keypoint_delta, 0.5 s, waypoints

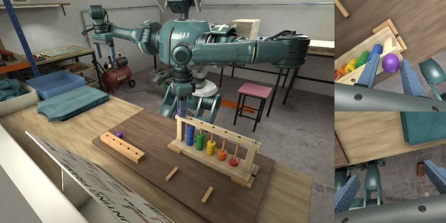R -330 248 968, 0 100 0, -79 0 61, 110. L 42 349 571, 0 100 0, -12 0 99, 37. Base. Camera 530, -1 52 85, 100 3 0

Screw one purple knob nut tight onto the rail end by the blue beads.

R500500500 L500500501466501482534501517 B500500500
